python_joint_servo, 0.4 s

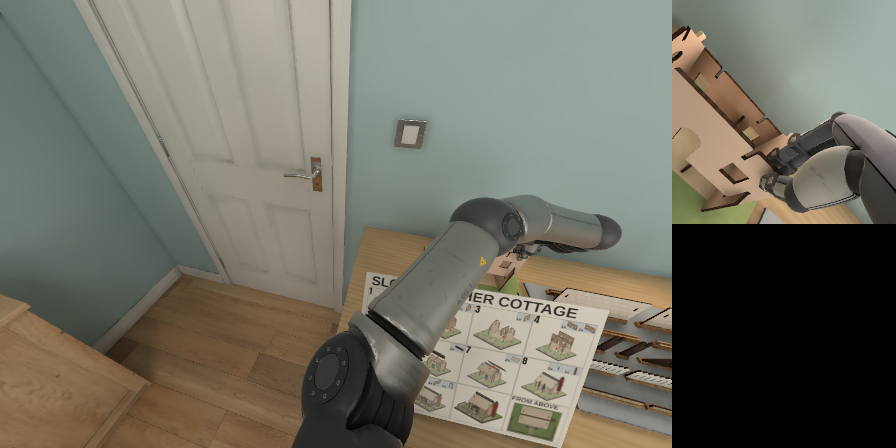R joints 48 125 -8 55 82 -60 -79, -307 -624 164, 3 -1 -100, -3 -100 1, 0, tips 13 32 104, 20 43 105, 5 43 105, -8 36 47. Torso joints 748. Base. Head -75 40. Camera 71 -84 630, 20 -74 -64, -96 -27 0
arm.servo_j([0.832, 2.189, -0.136, 0.954, 1.428, -1.055, -1.370])
arm.gripper.move(0.000)
arm.move_thumb(0.013, 0.032, 0.104)
arm.move_index(0.020, 0.043, 0.105)
arm.move_middle(0.005, 0.043, 0.105)
arm.move_ring(-0.008, 0.036, 0.047)
torso.move(0.748)
base.move(0.000, 0.000, 0.000)
head.move(-1.301, 0.698)

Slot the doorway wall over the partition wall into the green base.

arm.servo_j([0.875, 2.193, -0.156, 0.909, 1.404, -1.055, -1.340])
arm.move_thumb(0.016, 0.059, 0.090)
arm.move_index(0.015, 0.027, 0.097)
arm.move_middle(0.004, 0.032, 0.098)
arm.move_ring(-0.008, 0.037, 0.047)
head.move(-1.299, 0.699)
